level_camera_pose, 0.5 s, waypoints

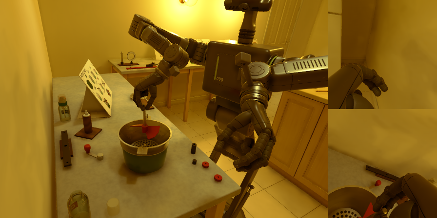R -57 324 696, -4 100 0, -100 -4 -9, 1, tips 15 38 123, 24 53 125, 6 55 125, -10 43 58, -22 41 52. L 148 253 331, -69 64 -35, -45 0 89, 44, tips 15 -17 124, 24 -76 125, 6 -77 125, -10 -40 66, -22 -40 59. Base. Camera 584, 2 43 90, 100 -5 0
R486581424496600500400496491001t500500500i500500500m500500500r500500500l500500500 L537563333431564465455500589044t500500500i500500500m500500500r500500500l500500500 B500500500

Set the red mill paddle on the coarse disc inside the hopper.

R487590425497600500400497491000t499505498i500499500m500497499l500500501 Lr500500499l500500499
